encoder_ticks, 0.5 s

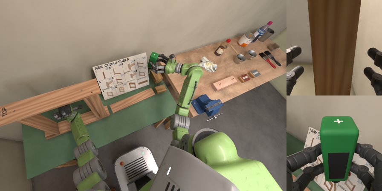R joints 36 1 58 74 102 -111 79, 607 -290 401, 75 59 -31, 63 -78 4, 34, tips 18 -21 144, 18 30 147, -18 29 147, -18 -22 143. L joints 11 35 -5 39 -58 144 -46, 560 289 364, 0 -2 100, 100 0 0, 105, tips 18 60 147, 18 -60 147, -18 -60 147, -18 60 147. Torso joints 753. Base. Camera 175 56 1035, 35 -27 -90, -41 -90 11
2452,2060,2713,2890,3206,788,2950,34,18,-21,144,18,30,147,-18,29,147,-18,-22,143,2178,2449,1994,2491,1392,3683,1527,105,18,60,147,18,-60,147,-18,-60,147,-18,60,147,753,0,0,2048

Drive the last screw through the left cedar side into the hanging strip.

2550,2037,2636,2863,3164,846,2835,19,19,18,121,18,-29,106,-18,-29,107,-18,27,110,2178,2449,1994,2491,1392,3684,1526,104,18,60,147,18,-60,147,-18,-60,147,-18,60,147,754,0,0,2048
